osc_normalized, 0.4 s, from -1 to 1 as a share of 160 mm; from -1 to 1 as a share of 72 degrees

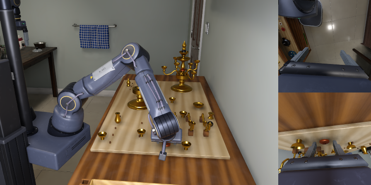R 65 -626 31, 69 15 -71, -21 98 0, 56. L 311 317 329, 0 0 -100, 0 100 0, 110. Base. Camera -794 -830 581, 87 33 -36, 35 -94 0

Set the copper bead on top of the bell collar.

[0.006, -0.003, -0.011, 0.000, 0.000, 0.000, 0.71, 0.000, 0.000, 0.000, 0.000, 0.000, 0.000, -1.00, 0.000, 0.000, 0.000]
